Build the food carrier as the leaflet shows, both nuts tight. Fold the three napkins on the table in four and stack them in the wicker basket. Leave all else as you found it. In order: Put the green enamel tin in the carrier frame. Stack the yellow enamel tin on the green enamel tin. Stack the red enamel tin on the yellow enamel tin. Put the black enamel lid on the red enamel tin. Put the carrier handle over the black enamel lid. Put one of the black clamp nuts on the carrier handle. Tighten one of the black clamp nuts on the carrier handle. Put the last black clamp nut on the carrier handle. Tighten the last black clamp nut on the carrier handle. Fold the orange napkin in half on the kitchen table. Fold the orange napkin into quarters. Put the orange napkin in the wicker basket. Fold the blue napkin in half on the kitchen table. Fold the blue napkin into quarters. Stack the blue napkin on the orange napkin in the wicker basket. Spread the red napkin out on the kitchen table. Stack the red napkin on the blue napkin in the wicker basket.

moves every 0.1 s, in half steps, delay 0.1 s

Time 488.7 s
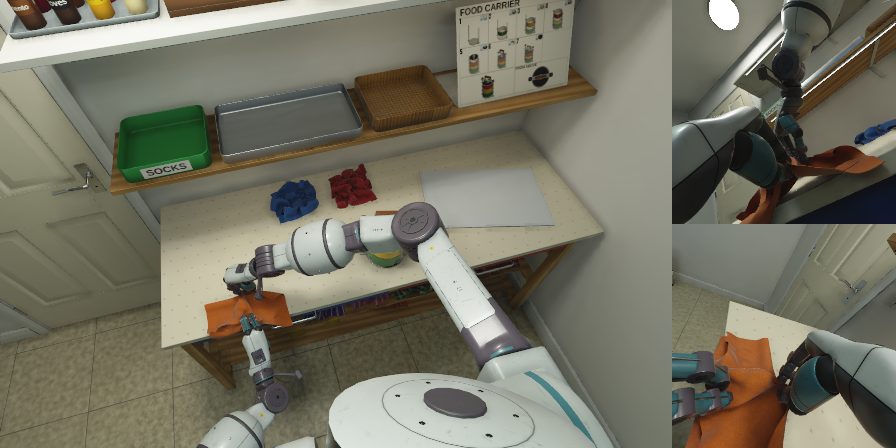C555 R416798393497600501404497528000t522553650i531571654m506569653e546696379 L423800367460540583517592464000t520453654i527435655m506437654e394760221

R499476504501498502500 L499478503495500498500
R500466506499498504500 L499466503493500498500
R500456506499498504500e511474507 L499454504492502496500
R499452509501498504500e511468507 L498450505492502496500
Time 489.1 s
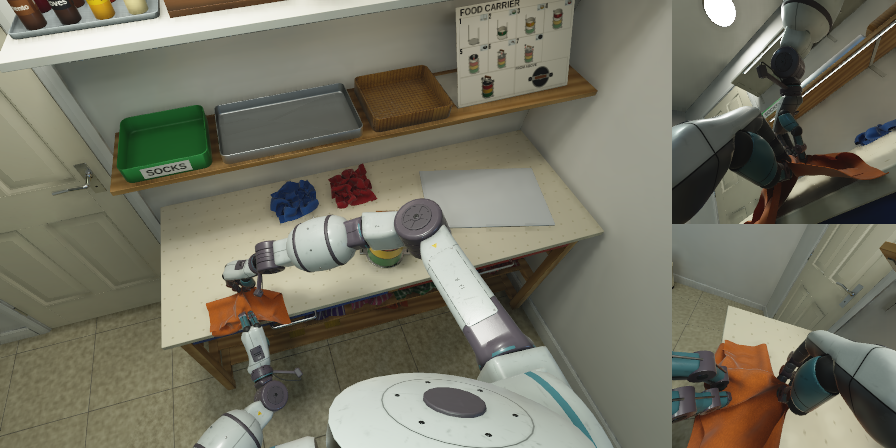C555 R416793394495600501404495527000t522552650i531571654m506569653e548693380 L423795367461543581518590461000t520453654i527435655m506437654e392758220

R499450509501498504500e511468507 L498450505492502496500
R501454508499498504500 L498452505490502495500
R499450509501496504500 L498450507490502495500e475470507
R500450511501496504500 L498450505492502496500e473468508
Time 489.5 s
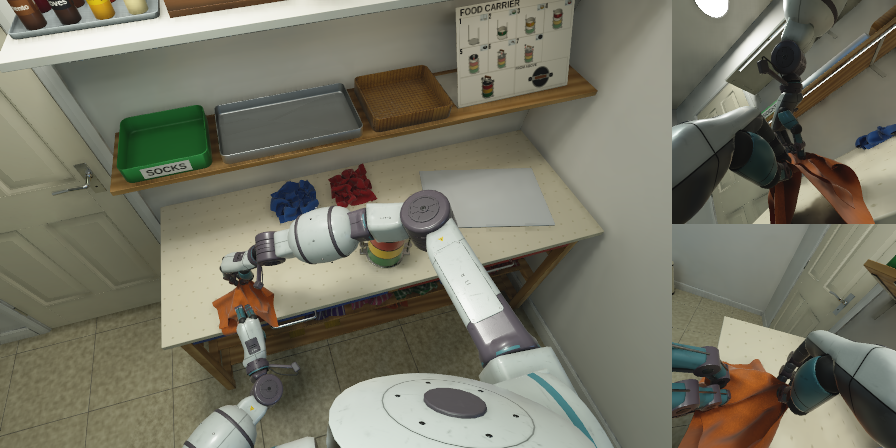C555 R415783395492600502404492525000t522552650i531571654m506569653e551687382 L423785369463549579521587455000t520453654i527434656m506437654e387753220

R499450509 L498450505492500496500e477470508
R499452509499498504500 L498450505490500497500i502523491
R497448510 L498448507490502497500
R501454508501498504500 L499452504490502495500
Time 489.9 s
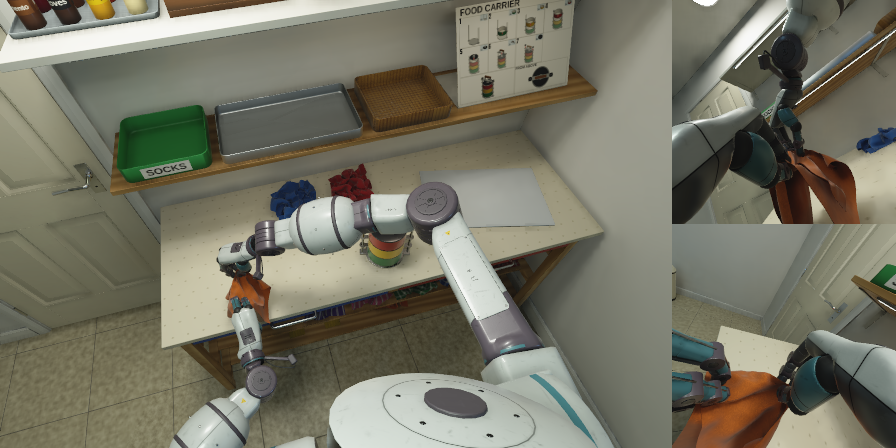C555 R415773397490600502403490523000t522552650i531571654m506569653e553681383 L423775370465554576523584451000t520453654i527434656m506437654e382747222

R499452509501496504500e512474504 L499452504492502495500
R499460509 L499460504494502496500
R500472506501498502500 L499470503495502498500
R499486504 L500486500
